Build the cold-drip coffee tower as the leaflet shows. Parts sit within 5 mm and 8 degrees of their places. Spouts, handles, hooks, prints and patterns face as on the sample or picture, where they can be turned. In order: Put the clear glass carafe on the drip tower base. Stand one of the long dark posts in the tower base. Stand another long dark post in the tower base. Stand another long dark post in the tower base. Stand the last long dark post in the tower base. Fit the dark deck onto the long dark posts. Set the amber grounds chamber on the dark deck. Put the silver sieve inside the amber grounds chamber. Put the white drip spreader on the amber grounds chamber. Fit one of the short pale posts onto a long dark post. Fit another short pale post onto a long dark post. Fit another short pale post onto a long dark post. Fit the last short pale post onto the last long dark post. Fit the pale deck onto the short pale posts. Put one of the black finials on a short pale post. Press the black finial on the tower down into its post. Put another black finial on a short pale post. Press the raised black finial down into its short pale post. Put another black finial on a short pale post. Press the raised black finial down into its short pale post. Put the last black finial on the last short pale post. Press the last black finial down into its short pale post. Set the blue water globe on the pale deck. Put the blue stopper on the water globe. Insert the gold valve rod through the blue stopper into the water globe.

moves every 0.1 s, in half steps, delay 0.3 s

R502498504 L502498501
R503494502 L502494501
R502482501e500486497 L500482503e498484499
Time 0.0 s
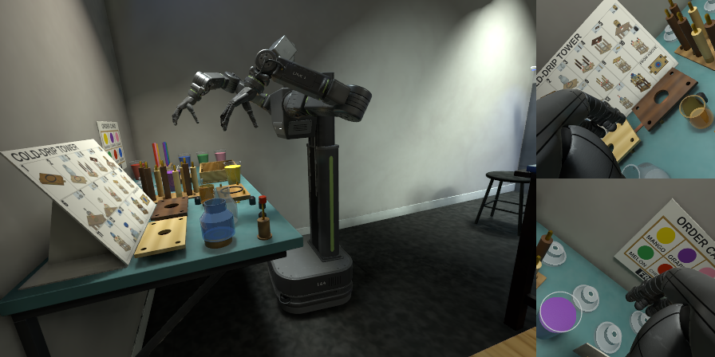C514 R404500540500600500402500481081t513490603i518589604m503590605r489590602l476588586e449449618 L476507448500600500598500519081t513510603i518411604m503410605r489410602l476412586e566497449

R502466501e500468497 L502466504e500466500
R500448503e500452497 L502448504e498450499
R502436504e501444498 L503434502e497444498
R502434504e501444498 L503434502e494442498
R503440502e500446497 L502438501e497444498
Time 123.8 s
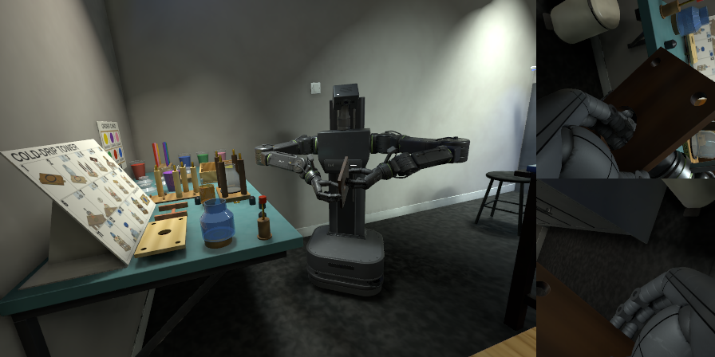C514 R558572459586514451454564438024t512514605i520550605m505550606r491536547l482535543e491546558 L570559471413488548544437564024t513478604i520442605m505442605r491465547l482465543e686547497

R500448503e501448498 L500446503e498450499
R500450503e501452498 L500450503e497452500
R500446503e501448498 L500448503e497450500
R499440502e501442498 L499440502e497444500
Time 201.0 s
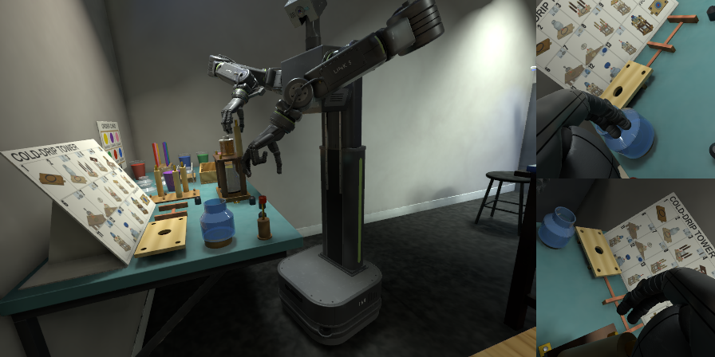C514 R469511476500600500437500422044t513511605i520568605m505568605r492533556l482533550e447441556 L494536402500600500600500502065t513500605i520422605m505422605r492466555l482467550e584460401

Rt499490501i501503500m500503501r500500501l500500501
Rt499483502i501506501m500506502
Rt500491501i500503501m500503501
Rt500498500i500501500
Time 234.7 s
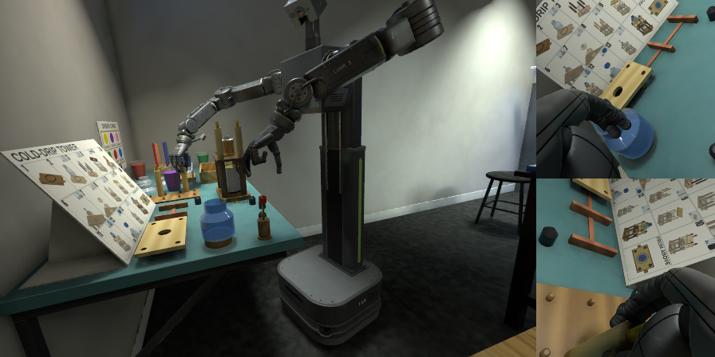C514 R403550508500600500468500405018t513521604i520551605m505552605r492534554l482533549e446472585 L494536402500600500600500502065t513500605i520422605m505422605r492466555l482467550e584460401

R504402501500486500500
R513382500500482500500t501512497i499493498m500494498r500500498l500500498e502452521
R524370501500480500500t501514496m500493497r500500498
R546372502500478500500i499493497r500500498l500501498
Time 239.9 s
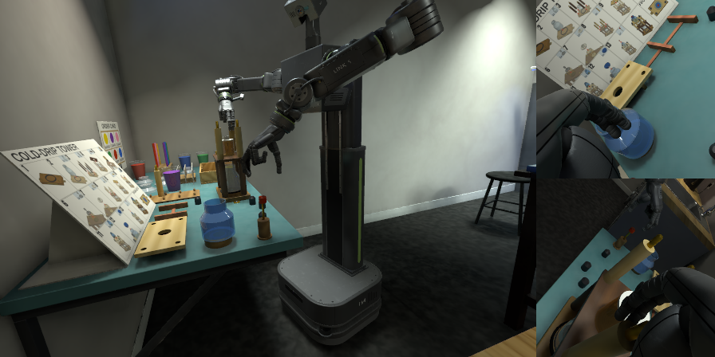C514 R460509511497600500519500402036t513514604i519562605m506563605r492534551l482533546e454455607 L494536402500600500600500502065t513500605i520422605m505422605r492466555l482467550e584459401

R502460504501502496500l500500501
R502464504l501500501
Rl501500501
Ri500499500l500500501
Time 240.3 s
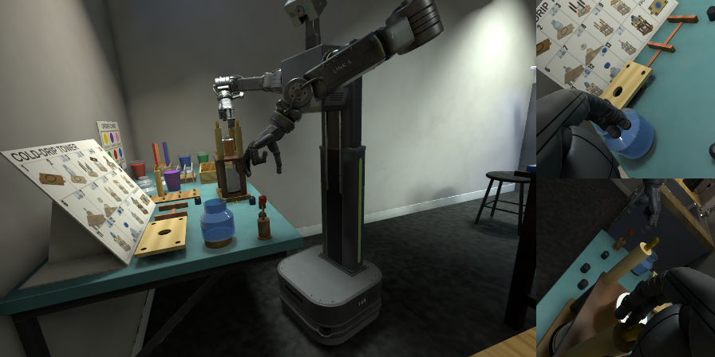C514 R460507511498600500519500402034t513516604i520563605m505562605r492534554l482533547e455454607 L494536402500600500600500502065t513500605i520422605m505422605r492466555l482467550e584459401

Rl500500501
Rl500500501
Rl500500501
Rl500500501
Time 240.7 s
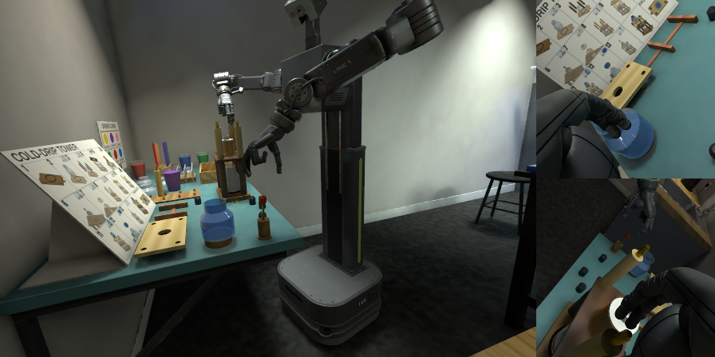C514 R460503511500600500519500402034t513516604i520563605m505562605r492534555l482533548e455453608 L494536402500600500600500502065t513500605i520422605m505422605r492466555l482467550e584459401

Rt500505500i500496500m500495500
hold
Ri500496500m500495500
Rt499504500i500496500m500495500
Rt499504500i500496500m500495500
Rt500504500i500496500m500495500
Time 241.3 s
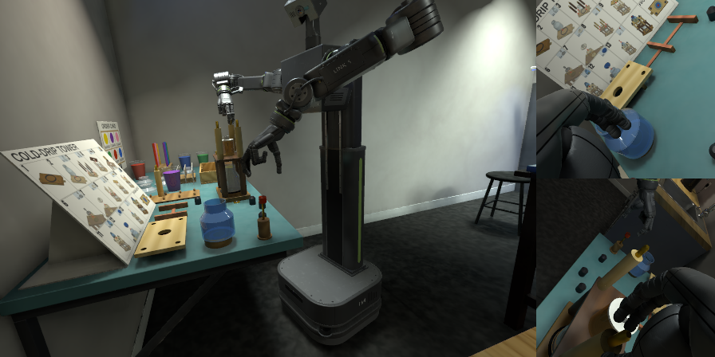C514 R460503511500600500519500402026t513520604i520558605m505558605r492534555l482533549e455453608 L494536402500600500600500502065t513500605i520422605m505422605r492466555l482467550e584459401

Rt500504500i500496500m500495500
Rt500504500i500496500m500495500
Rt500504500i500496500m500496500
Rt500504500i500496500
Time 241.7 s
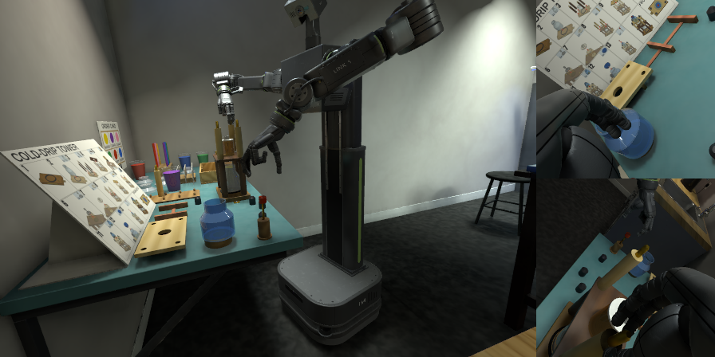C514 R460503511500600500519500402016t513525604i520553605m505552605r492534555l482533549e455453608 L494536402500600500600500502065t513500605i520422605m505422605r492466555l482467550e584459401

Rt500501500i500501500
Rt500506498i499498499m500497498
Rt501512496i499495498m500494497r500500498l501500498
Rt502517493i499491497m499491496
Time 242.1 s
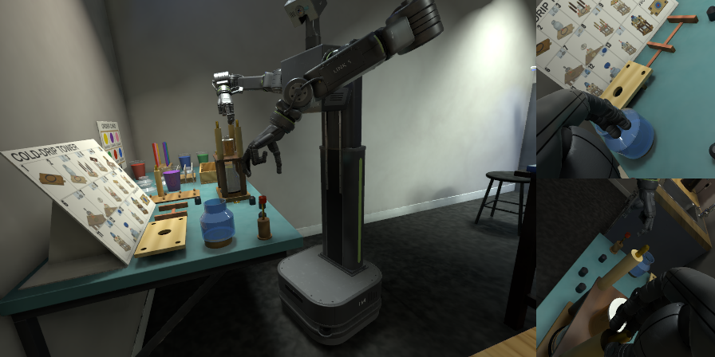C514 R460503511500600500519500402008t513529604i520550605m505548605r492534555l482533549e455453608 L494536402500600500600500502065t513500605i520422605m505422605r492466555l482467550e584459401

R500500503t501512495i499494498m499493497r500500497
R497502508t500508497i499497499m500494498l500500498
R496510509i499497499r500500498
R497520510i499496499m500497499r500500498l500500498
R500530507i499495499r500500498l501501498
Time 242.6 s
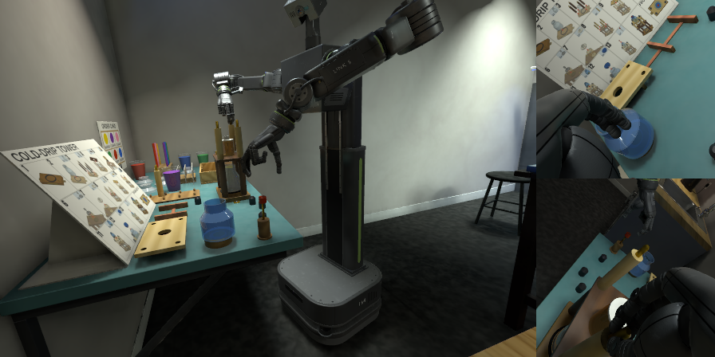C514 R460503511500600500519500402000t514533603i520547604m505545604r492534553l482533548e455453608 L494536402500600500600500502065t513500605i520422605m505422605r492466555l482467550e584459401

R499534504t500510497i499493498m500498499r500500498
R502536501t500512496m500498499r500500498l500501498
R502530497t500513495m500497499r500501498
R504528498t501514495m500495498
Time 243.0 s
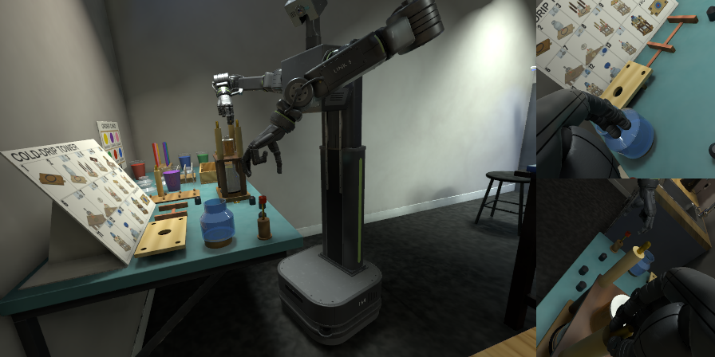C514 R459504512500600500519500402000t513533603i520548605m505543603r492534551l482534545e455454609 L494536402500600500600500502065t513500605i520422605m505422605r492466555l482467550e584459401

Rr500501499l500501499
R499524502
R499518502
R500508503t501512495m499497498r500501499
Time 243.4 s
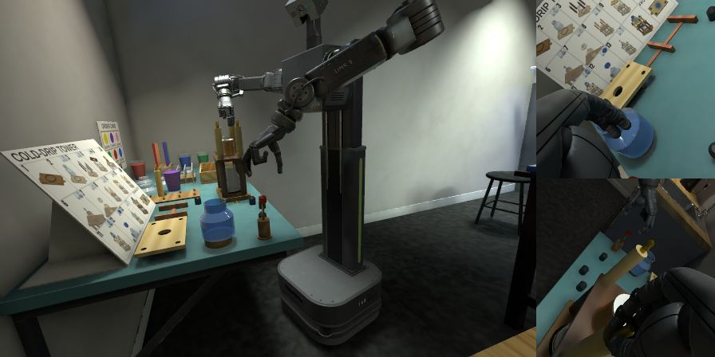C514 R460506511499600499519499402000t513534603i520547604m505542603r492534548l482534544e455455608 L494536402500600500600500502065t513500605i520422605m505422605r492466555l482467550e584459401

R500498503
R500492503t501511496m500497499
Rm500498499r499501499
Ri498492497m500497499
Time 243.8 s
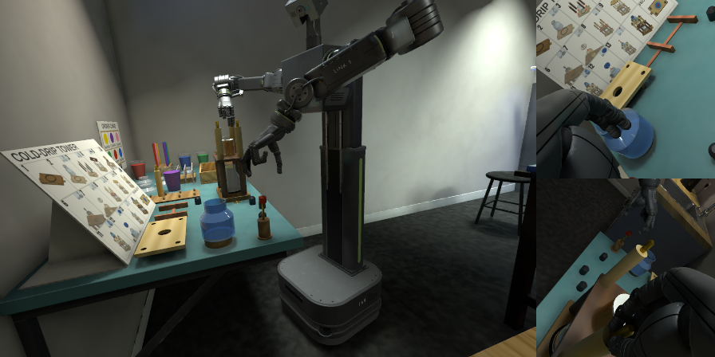C514 R460506511500600500519500402000t513534603i520547604m505542603r492535548l482535543e455455608 L494536402500600500600500502065t513500605i520422605m505422605r492466555l482467550e583459401

Rt500505499i498495499m500499500
Rt500503499i499496499m501500500
Rt500502500m501501501r500500501
Rt500501500i499497499m500501501l500499501
